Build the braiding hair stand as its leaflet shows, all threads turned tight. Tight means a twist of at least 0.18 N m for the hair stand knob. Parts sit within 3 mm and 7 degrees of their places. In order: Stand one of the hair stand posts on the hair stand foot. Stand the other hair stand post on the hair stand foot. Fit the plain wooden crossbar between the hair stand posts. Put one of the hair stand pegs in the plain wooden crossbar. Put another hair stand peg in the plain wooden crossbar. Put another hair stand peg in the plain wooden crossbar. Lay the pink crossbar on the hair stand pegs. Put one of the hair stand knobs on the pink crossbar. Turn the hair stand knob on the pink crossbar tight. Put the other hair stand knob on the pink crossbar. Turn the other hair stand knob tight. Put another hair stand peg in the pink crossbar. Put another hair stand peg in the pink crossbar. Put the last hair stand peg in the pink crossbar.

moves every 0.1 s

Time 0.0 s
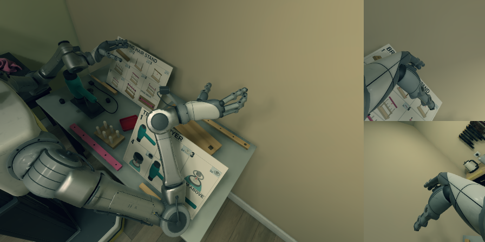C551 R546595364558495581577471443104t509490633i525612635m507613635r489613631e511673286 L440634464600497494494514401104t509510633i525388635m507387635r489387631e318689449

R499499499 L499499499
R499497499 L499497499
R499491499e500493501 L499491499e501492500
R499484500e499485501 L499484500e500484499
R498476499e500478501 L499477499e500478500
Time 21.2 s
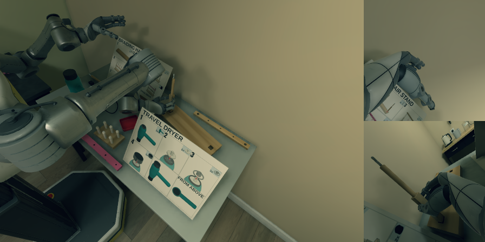C551 R505679430563521575577495437017t516533634i525567635m506565635r489546560e480599385 L440605464600497494494513401104t509510633i525388635m507387635r489387631e318660449

R500500499t497514496
Rt497514496
R500501499t496514496
R500501499t496514496
R500502499t496514496
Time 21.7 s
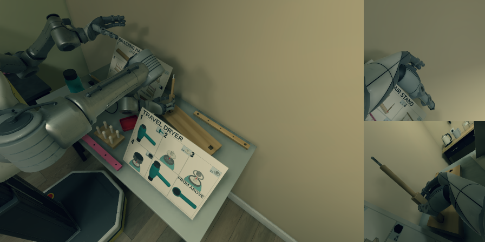C551 R505680430563521575577495437017t516533634i525567635m506565635r489546560e480599385 L440605464600497494494513401104t509510633i525388635m507387635r489387631e318660449

R500502499t496514496
R500503498t496514496
R500502498t496514496m501491496
Rt496514496
Rt496517495i499493498m500490495
R500499499t496519494m499489495
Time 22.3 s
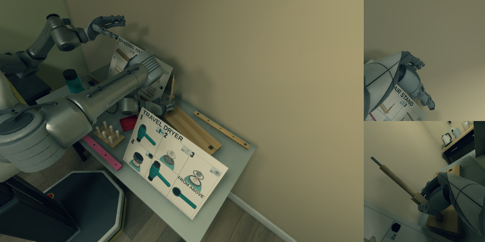C551 R505681430563521575577495437017t516533634i525567635m507565634r489546560e480601385 L440605464600497494494513401104t509510633i525388635m507387635r489387631e318660449

Rt497521493i499491497m499488494
Rt497521493
Rt497521493
R500501499t497521493
R500504499t497521493
R500506498t497521493
R500506498t497521493
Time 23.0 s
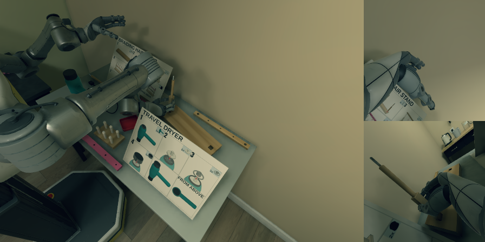C551 R505683430563521575577495437017t516533634i526567635m507565634r489546560e480602385 L440605464600497494494513401104t509510633i525388635m507387635r489387631e318660449

R500506498t497521493
R500506498t497521493
R500505499t497521493
R500502499t497521493
Rt496518494i499494498m499490495
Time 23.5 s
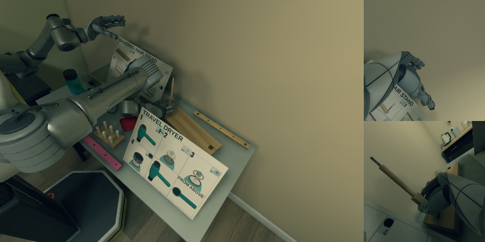C551 R505686430563520575577495436017t516533634i526567635m507565634r489546560e479605385 L440605464600497494494513401104t509510633i525388635m507387635r489387631e318660449

Rt496520493i499493497m499489495
Rt497521493i499492497m499488495
Rt497521493
Rt497521493
Rt498510497i499496499m499494497
Rt500499500i499500500m500499500
Ri500501500m500501500
hold
Rt500500499i500501500m500501500
Rt500499500i500501500m500501500
Rt499496500i500505500m500505500r500500501
Rt499492500i500509500m500511500r500498505
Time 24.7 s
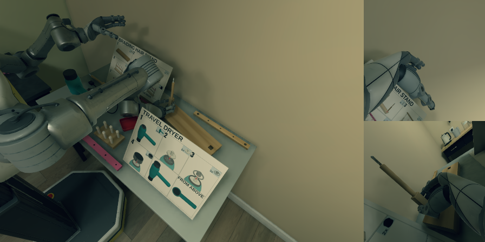C551 R505686430563521575577495437026t515528634i526571635m507570635r489546561e479605385 L440605464600497494494513401104t509510633i525388635m507387635r489387631e318660449

Rt499494500r500499506
Rr500499506
Rr500499506
Rr500499505
R497497495
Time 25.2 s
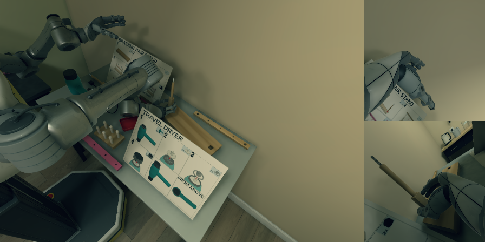C551 R505686430563521575577495437038t514523634i526578635m507578635r489544570e479605385 L440605464600497494494513401104t509510633i525388635m507387635r489387631e318660449

R492493488
R487489484
R485487482
R488480484498500500500
R493467489495499500500
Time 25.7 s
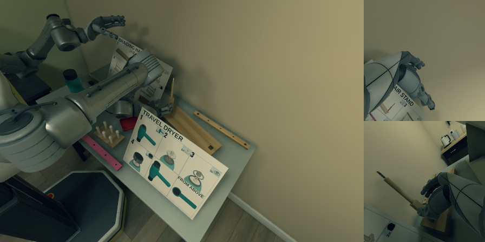C551 R499677422562524575578493438038t514523634i526578635m507578635r489544571e480595385 L440605464600497494494513401104t509510633i525388635m507387635r489387631e318660449

R499455492492497501500
R502447491489496501500
R507444489487496501500
R513444488485496501500
R522448487484496501500
